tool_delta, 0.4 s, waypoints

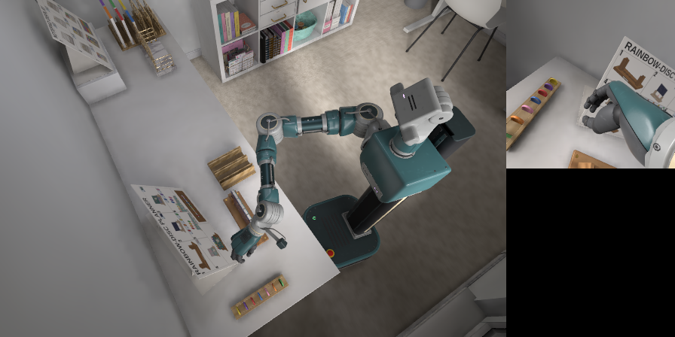R -45 1095 211, -2 98 -19, -85 -11 -51, 13, tips 15 33 125, 24 61 126, 6 61 125, -10 40 66, -21 39 59. Base. Camera 1990, -1 89 46, 100 1 0

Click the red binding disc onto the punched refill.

R580544558487526504501t500500500i500500500m500500500r500500500l500500500 B500500500
